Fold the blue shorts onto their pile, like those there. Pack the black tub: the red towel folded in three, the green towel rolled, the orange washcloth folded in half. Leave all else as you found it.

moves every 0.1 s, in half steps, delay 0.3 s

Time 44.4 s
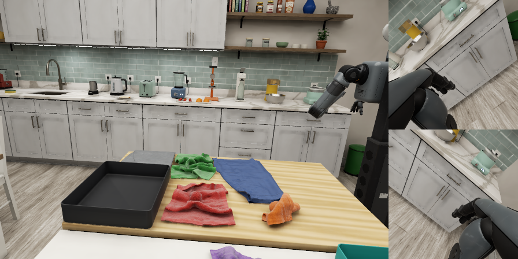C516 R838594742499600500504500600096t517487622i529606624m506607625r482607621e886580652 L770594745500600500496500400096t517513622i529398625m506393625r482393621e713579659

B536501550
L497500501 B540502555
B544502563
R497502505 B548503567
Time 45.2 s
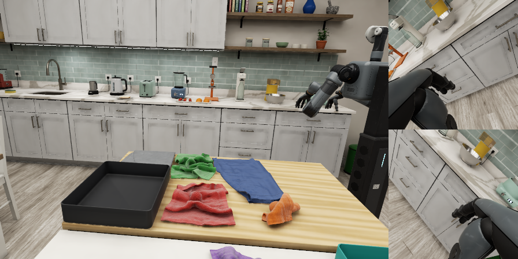C516 R798594780499600500475500597096t517487622i529606623m506607625r482607621e869580709 L733594763500600499525499403096t517513622i529398625m506393625r482393621e703579664

B561505581
R497500498 B563505583
B564506585
B564506586
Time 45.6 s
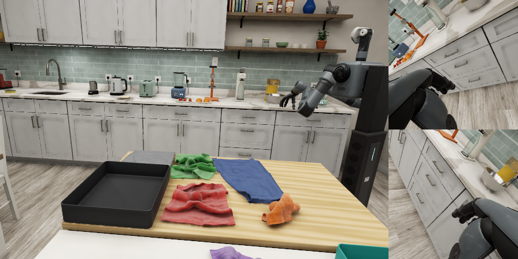C516 R760594800499600499453500588096t517487622i529606623m506607625r482607621e844580748 L700594768500600499547499412096t517513622i529398625m506393625r482393621e694579664

L498500496 B564506584
L498500496 B563506582
B562506582
B561506579
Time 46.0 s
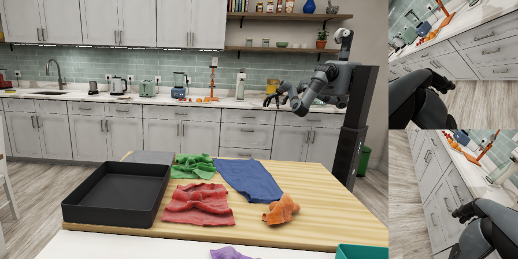C516 R713594811500600499432500573096t517487622i529606623m506607625r482607621e808580783 L664594765500600499568499427096t517513622i529398625m506393625r482393621e684579663

B560505577
B558505574
B555505572
B552504568
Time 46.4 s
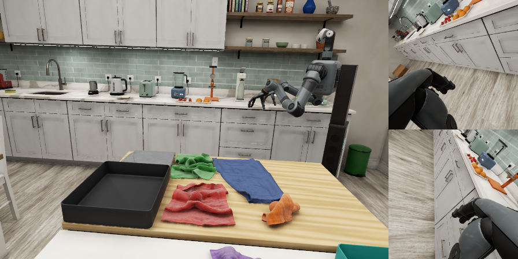C516 R667594810500600499416500554096t517487622i529606623m506607625r482607621e766580806 L630594753500600499584499446096t517513622i529398625m506393625r482393621e675579660

R503498499 B549504563
L503498499 B545504558
B541503554
B537503545
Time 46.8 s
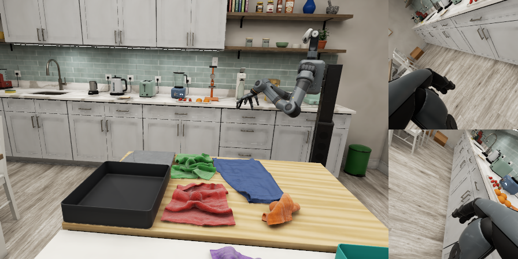C516 R631594801500600499407500537096t517487622i529606623m506607625r482607621e735580816 L606594739501600500593499463096t517513622i529398625m506393625r482393621e670579656

B533502539
B528502533
B523502525
L503498502 B518501519
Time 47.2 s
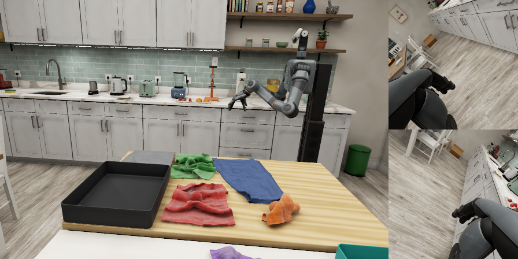C516 R599594786500600499402500518096t517487622i529606623m506607625r482607621e696580820 L587594720501600500598499481096t517513622i529398625m506393625r482393621e665579651

R503498502 B513501512
R505498503 B507501507
B503501503
L503498502 B505501502
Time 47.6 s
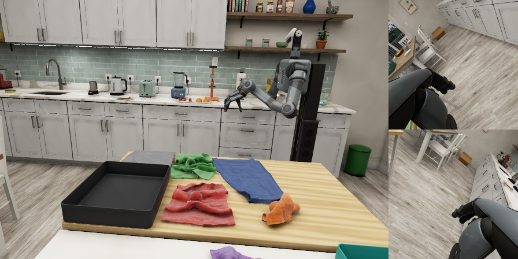C516 R586594778500600500401500510096t517487622i529606623m506607625r482607621e681580820 L579594711501600500599499490096t517513622i529398625m506393625r482393621e662579649

B513501502
B522501500
B530501495
R490506501 B538500490
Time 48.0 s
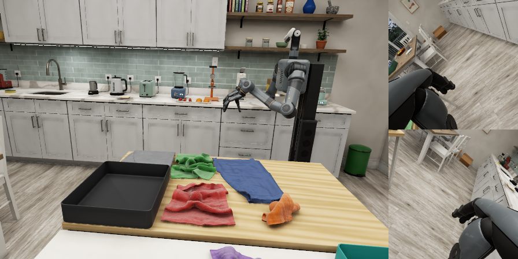C516 R584594777500600499400500509096t517487622i529606623m506607625r482607621e677580820 L578594710500600500600500491096t517513622i529398625m506393625r482393621e660579649

B546500488
B553499488
B558499489
B563498490
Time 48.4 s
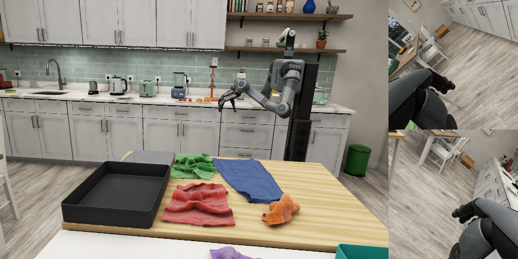C516 R569594777500600500400500508096t517487622i529606623m506607625r482607621e661580821 L563594709501600500600499492096t517513622i529398625m506393625r482393621e645579650

B567498492
B570498493
B571498495
L500500500 B571498496
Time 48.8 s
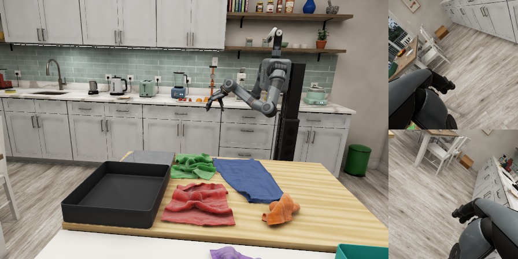C516 R544594780500600499400500509096t517487622i529606623m506607625r482607621e636580824 L538594713500600500600499491096t517513622i529398625m506393625r482393621e618579653

B571498497
B569498499
B566498500
B562498501
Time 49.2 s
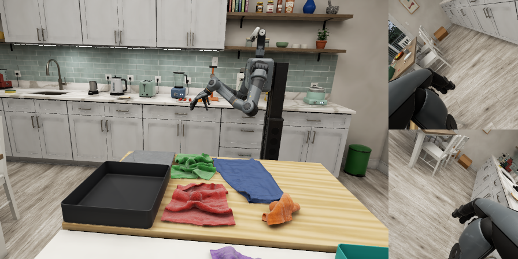C516 R514594784500600499400500510096t517487622i529606623m506607625r482607621e606580827 L507594717501600500599499490096t517513622i529398625m506393625r482393621e587579656

B557498502
B551499503
B545499504
B537499503
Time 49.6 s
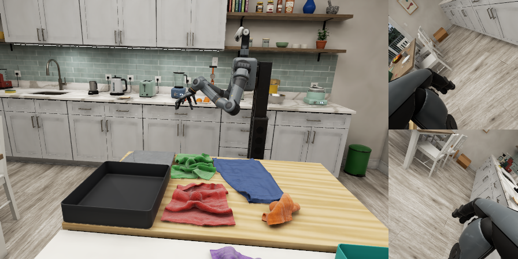C516 R486594788500600499401500511096t517487622i529606623m506607625r482607621e580580830 L479594721501600500599499489096t517513622i529398625m506393625r482393621e559579659

B529499502
B521499502
B512499502
B504499502
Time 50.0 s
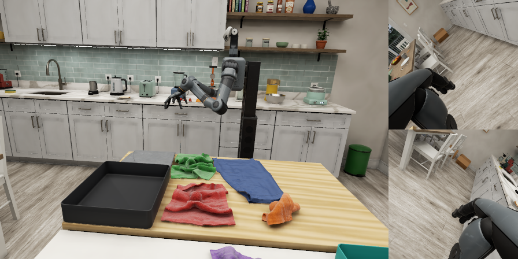C516 R468594790500600499401501511096t517487622i529606623m506607625r482607621e564580832 L460595723501600500599499489096t517513622i529398625m506393625r482393621e543579661

B502499505
B504499510
B507499518
B510499526
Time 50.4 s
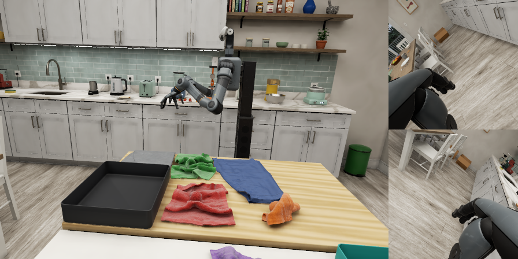C516 R463594790500600499400500510096t517487622i529606623m506607625r482607621e559580832 L456594722501600500599499490096t517513622i529398625m506393625r482393621e540579661

R495502497 B513499534
L499502497 B516499542
L502500497 B518500550
B520500557
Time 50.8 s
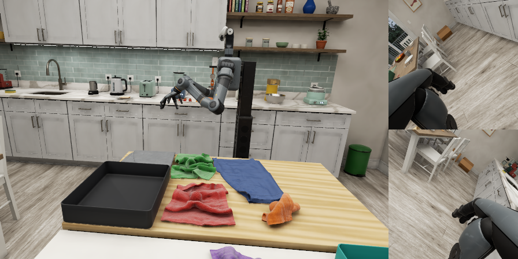C516 R458594784500600499400500505096t517487622i529606623m506607625r482607621e550580830 L455594716501600500600499495096t517513622i529398625m506393625r482393621e542579658

B522500563
B524501569
B526501576
R499500497 L499500497 B528502581
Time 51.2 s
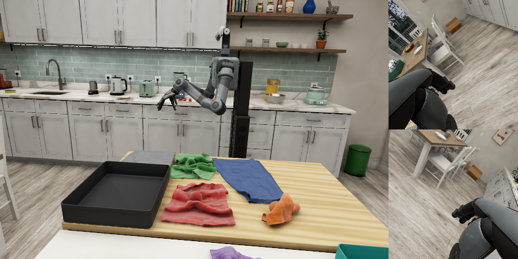C516 R446594767500600499400500492096t517487622i529606623m506607625r482607621e530580825 L452594700501600500600499508096t517513622i529398625m506393625r482393621e546579654

B530502585
B531503589
R501500498 L501500498 B532503591
B533503592
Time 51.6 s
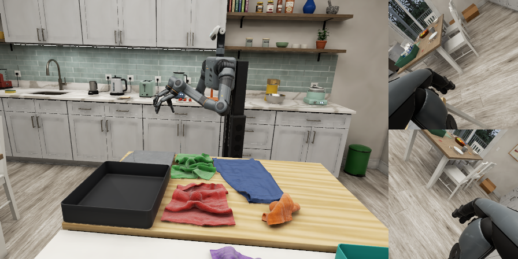C516 R433594740500600499404500472096t517487622i529606623m506607625r482607621e503580813 L452594675501600500596499528096t517513622i529398625m506393625r482393621e554579649

B534504592
L501500498 B534504593
B534504593
B534504590
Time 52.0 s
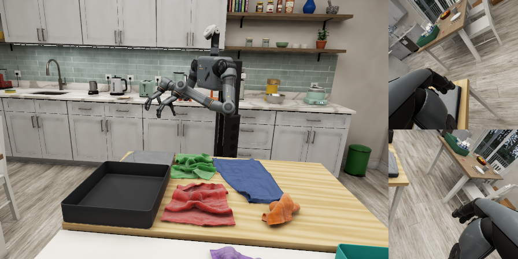C516 R425594704501600500414500449096t517487622i529606623m506607625r482607621e474580791 L459594645501600500586499550096t517513622i529398625m506393625r482393621e565579645

B534504589
B534504587
B533504584
B532504580
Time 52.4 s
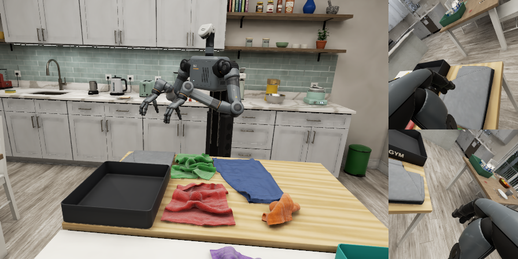C516 R427594664501600500430500428096t517487622i529606623m506607625r482607621e451580761 L475594616501600500570499571096t517513622i529398625m506393625r482393621e577579644

B531504575
B529503571
B527503567
B526503563
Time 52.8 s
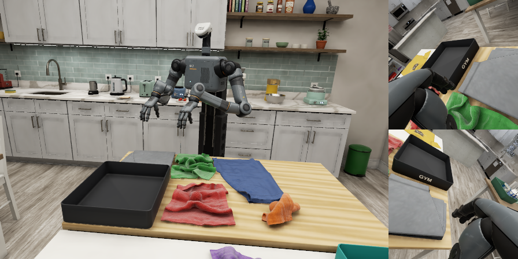C516 R438594627501600500450500413096t517487622i529606623m506607625r482607621e437580728 L497594594500600501550499587096t517513622i529398625m506393625r482393621e588579645

B524503558
L499500502 B522503552
R499500502 B519502547
B517502541
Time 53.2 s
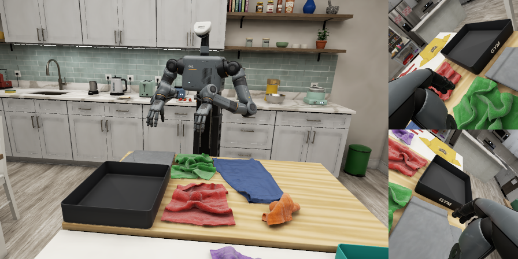C516 R453594600501600500469500405096t517487622i529606623m506607625r482607621e432580700 L518594579500600501531499595096t517513622i529398625m506393625r482393621e597579648

L499498502 B514502536
B512502531
B509502525
R499498502 B507502518
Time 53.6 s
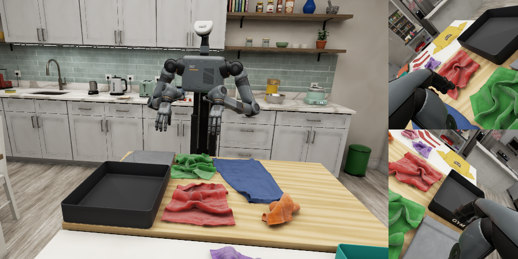C516 R465594585501600500481500402096t517487622i529606623m506607625r482607621e432580685 L532594572500600501519499598096t517513622i529398625m506393625r482393621e600579650

R496498502 L497500501 B504502511
hold
hold
hold
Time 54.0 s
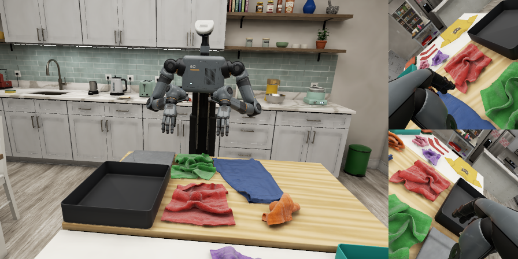C516 R474594577501600500489500401096t517487622i529606623m506607625r482607621e432580673 L541594569500600501511499599096t517513622i529398625m506393625r482393621e603579652

hold
hold
L500500500
hold
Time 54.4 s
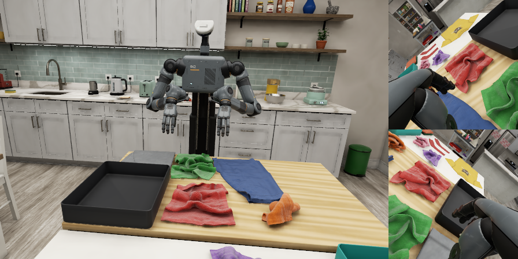C516 R473594577501600500489500401096t517487622i529606623m506607625r482607621e432580673 L541594569500600501511499599096t517513622i529398625m506393625r482393621e603579652

hold
hold
hold
R524502491500498500500m500499500r500499500 L520504493i500497499r500501500 B500500500
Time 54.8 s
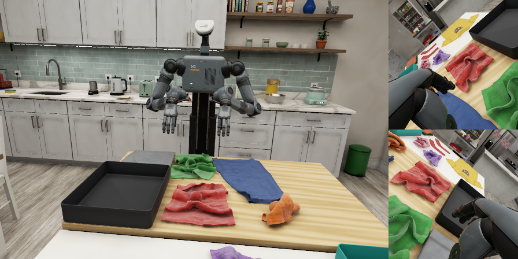C516 R474594577501600500489500401096t517487622i529606623m506607625r482607621e432580673 L541594569500600501511499599096t517513622i529398625m506393625r482393621e603579652

R551504481t500502501i500498501m500498500r500498500 L540510487500498500500t500498501m500501500r500502500
R576508473500496500500 L559516482500496500500t500496501i500501500
R588512468500496500500t500502501m500498500r500498500 L570522479500496500500t500498501i500499500m500502500r500502500
R591516467499496502500 L573524478500494500500m500502500
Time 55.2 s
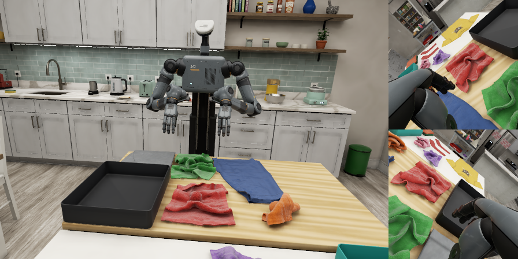C516 R477594576501600500490500400096t517487622i529606624m506607625r482607621e435581669 L544595569500600501510499599096t517513622i529397625m506393625r482394621e605578654

R588520468499496502500t500502501i500498501m500498500r500498500 L570526479t500499501i500498500r500502500
R584526471498496499500t500505501i500496501 L565530480500496500500t500496501i500501500m500499500
R581530473499496497500t500502501i500497501m500498500r500498500e539494460 L562532481497496501500t500498501i500501500m500502500r500502500
R578532474500496500500t500503501m500499500r500498500e522484450 L562536481497496501500m500503500
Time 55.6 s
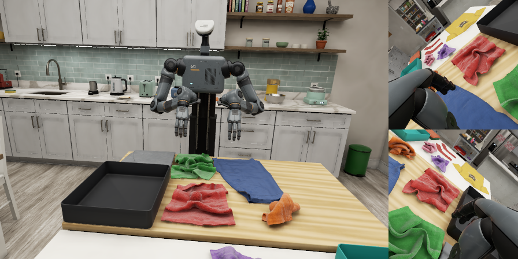C516 R495597569500600500493500400096t517490623i529604624m506605625r482604621e445581658 L558600564500600501507499600096t517510623i529398625m506395625r482396621e611576659

R574534476500496500500t500507502i500499500m500498500r500497500e511474442 L559538482500496500500t500499500i500501500m500502500r500502500
R571538477t500499500i500501500m500500499e508470442 L557540482i500501500m500499500
R566542478498498499500t500506501i500497500m500498500r500498500e512468444 L553540485500498500500t500493502i500504501m500501500r500502500
R565544480t500497499i500501499m500498500e518468446 L550542485t500499500i500501500m500499500r500502500
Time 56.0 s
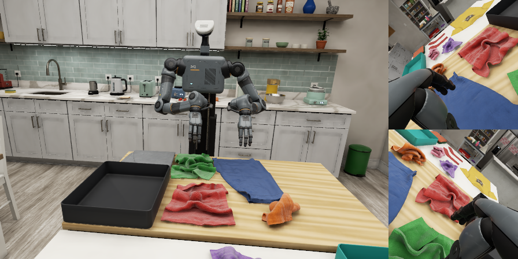C516 R513604563499600501496500400092t517494624i528600625m506603625r482602621e451578648 L572607560500600500504500600093t517508624i529399625m506398625r482398621e615574662

R562544481499498497500t500502500i501500500r500498500e530474457 L549544487498498499500t500494501i500503500m500502500r500503500
R559546482t500511501i500495501m500495500e545486475 L548544486t500501499i500499499r500502500
R557548485500498500500t500501499i500497499m500496500r500497500e555492486 L545546487500498500500t500500499i500501499m500504499r500502500
R555550488t500504500i500498500m500498500r500498500e557492489 L542546488m500504500
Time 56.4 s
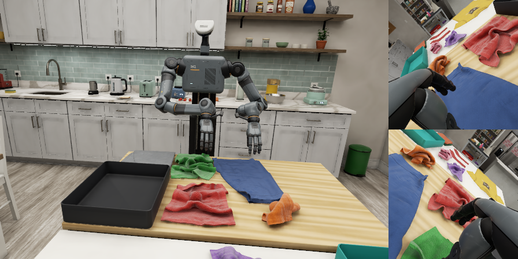C516 R527613558499600500497500400087t517496624i528598625m506601625r483599621e456572636 L583616556500600500503500600087t517503624i528402625m506397625r483401621e617573664

R553550489t500495499i500504499m500498500 L541548489t500499500i500502500m500505500r500502500
R548556489t500499500i500501500m500499500r500499500 L538552490t500495501i500504501m500502501r500502500
R546562492t500505500i500496500m500497500r500498500e553478485 L535556492t500498500i500502500m500502500
R538562494t500499499i500497499m500499500e545470478 L527554493t500498500i500502500r500502500
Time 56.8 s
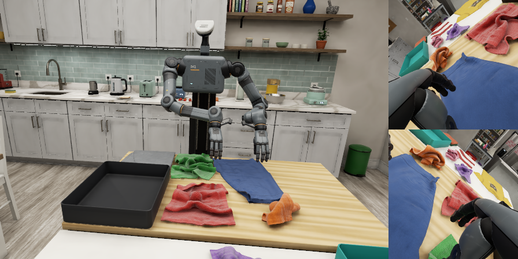C516 R539624555499600500498500400079t517501624i528596625m506597625r483597621e468569633 L593626554500600500502500600084t517503624i528404624m506402624r483403621e617573664

R527558493t500503500i500499500m500498500r500498500e547470483 L522550494t500494501i500504501m500502500
R519546495t500497499m500499500e542476492 L514538496t499500500i500501500m500501500
R514532496e534482497 L510526499t499502500i500499500m500502500
Ri500499500 L504514500t500504499m500501500
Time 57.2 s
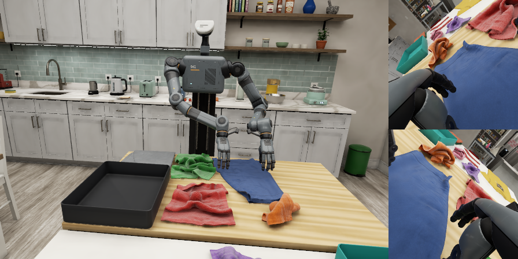C516 R549637553499600500498500400076t517502624i528593625m506595625r483595621e480564630 L600638552500600500501500600078t517500624i528407625m506404625r483405621e616573662

R503504499 L502504501
R500500500
hold
hold
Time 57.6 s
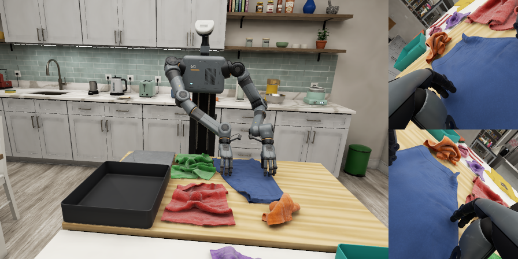C516 R551643552500600500498500400078t517500623i528594625m506594625r483594621e485562630 L602643552500600500501500600078t517500624i528407625m506406625r483406621e615574661

Re493494491
Re491484481
Re492478479
Re494476478
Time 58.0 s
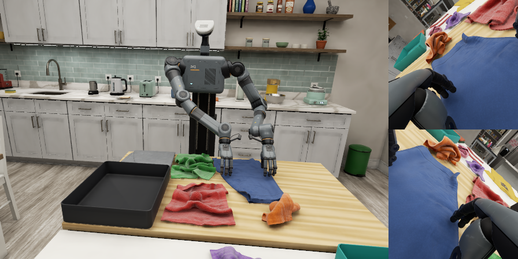C516 R551643552500600500498500400078t517500623i528593625m506594625r483594621e485561629 L602643551500600500501500600078t517501624i528406625m506406625r483406621e615574661

R500502500498500499500 L500504500
R503506499e507490495 L500508500498500499500
R503510502498500499500e512494500 L503510499
R504510500e514496504 L503510499497500501500
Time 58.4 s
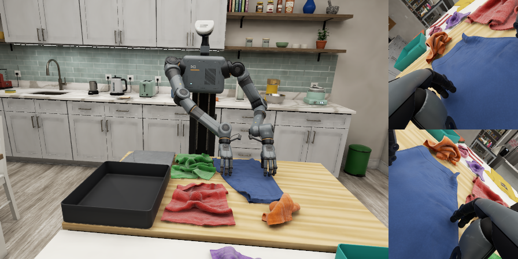C516 R551643552500600500499500400078t517500623i528593625m506594625r483594621e483557625 L602643551500600500501500600078t517501624i528406625m506406625r483406621e615574661

R504512500498500499500e515500506 L503510499497500501500
R504512500496500500500e515500506 L502512501496500500500
L502508501
R500502500
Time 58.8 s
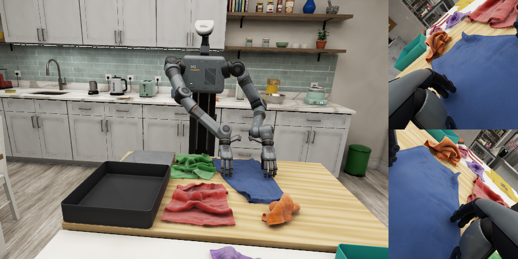C516 R552645552500600499499499400078t517500623i528593625m506594625r483594621e485556625 L602645551500600499501501600078t517501624i528406625m506406625r483406621e614574661

L500500500
hold
hold
R500502500 L500502500
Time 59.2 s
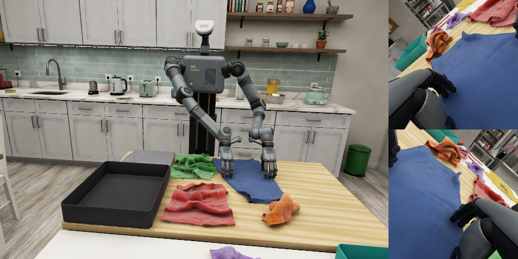C516 R553646552500600497499497400078t517500623i528593625m506594625r483594621e488557626 L602646551500600497501503600078t517501624i528406625m506406625r483406621e614575662

R500504500 L500504500
R500506500 L500506500
R500508500 L500508500
R500508500 L500508500
Rt500500501 L500506500
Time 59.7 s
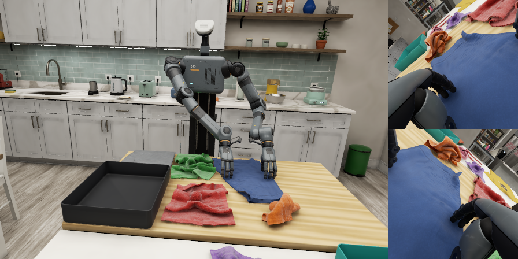C516 R553647552500600497498497400078t517500623i528593625m506594625r483594621e488557627 L602647551500600497501503600078t517501624i528406625m506406625r483406621e613575662

R499506502 L500508500
Ri500501499m500501500 L501510498
L501510498
R500508500 L500508500
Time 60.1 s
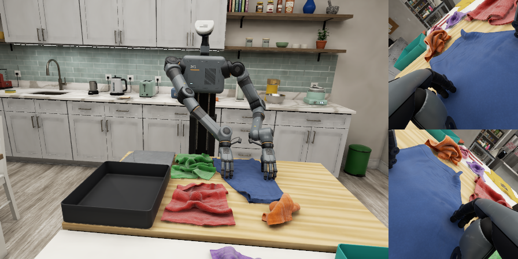C516 R553647552500600497499497400078t517499624i528593625m506594624r483594621e490557628 L602648551500600497501503600078t517501624i528406625m506406625r483406621e613575661

R500508500 Lt500499500
Rt500498499i500498500m500499500 L500508500t500498500i500499500r500501500
Rr500497500 Lt500497500r500504500
Rt500508501i499492501m500497500r501493500 L500508500t500489501i500504500m500503500r501506500
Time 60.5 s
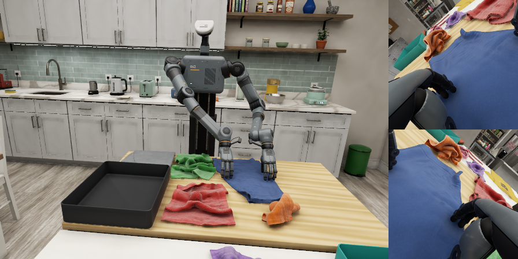C516 R553647552501600497499497400078t517500624i528594624m506594624r483594621e490557628 L602649551500600497501503600079t517501623i528406625m506406625r483406621e612576661

Rt501518501i499487501m500493500r501492500 Lt501481501i499509501m500505500
Lt501479501i499511501m500506500
Rt501522500i499489500m500493500r500496500 Lt502475499i499512500m500508500r500503500
R498508496t501515499m500494500r500495500 Lt501483498m500507499r500504500
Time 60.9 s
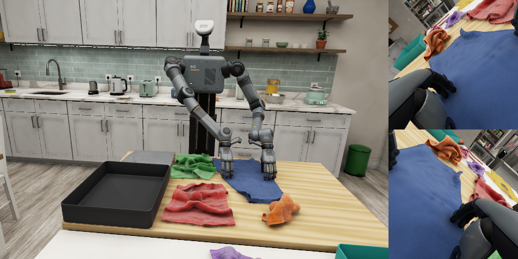C516 R553647552501600498499498400071t516502624i527587625m506591624r484588621e490557628 L602649551500600497501503600072t516497624i528410625m506408625r484411621e612576661

Rt501510499i500495499m500495500r501494500 Li500507499m500507499r501507500
Ri500495499m500494500r501491500 Li499507499m500509500r501511500
Rt501502499i500498500m500496500r500495500 Lt500498500i500505499m500507500r501508500
Rt500497500i500503500m500501500r500501500 Lt500507501i500498500m500500501r500501500
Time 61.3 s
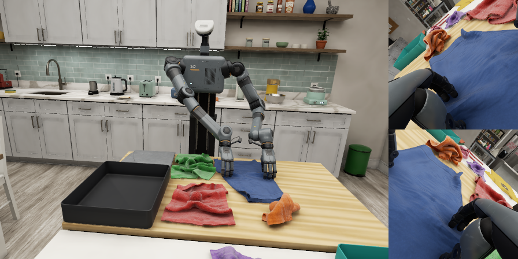C516 R553647552501600498499498400047t517517624i526578625m506583624r484582621e490557628 L602649551500600497501503600042t517477623i527420625m506416624r484415621e612576661

Rt500493500i501509500m500505500r499508500 Lt500514501i501492500m500494500r499493500
R498506499t500492500i501509500m500505500r499509500 Lt500516501i501491500m500493500r499492500
Rt499491500i501508500m500504500 Lt500516500i501492500m500494500
Rt499491500i501505500 Lt500514500i501494500m500496500r500497500
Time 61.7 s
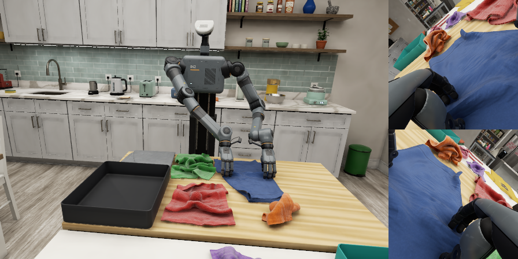C516 R553647552501600497499497400049t517515624i526579625m506582624r484580621e490557628 L602649551500600497501503600043t517479623i526421625m506419625r484420621e612576661

Rt499492500i500504500 Lt500512500r500499500
Rt500496500i500501500 Lt500506500r500501500
Rt500503500i500498500m500499500r500495500 Lt500496500i500501500m500501500r500505500
R500508500t501512500i499493500m500497500r501494500 Lt501484499i499507500m500504500
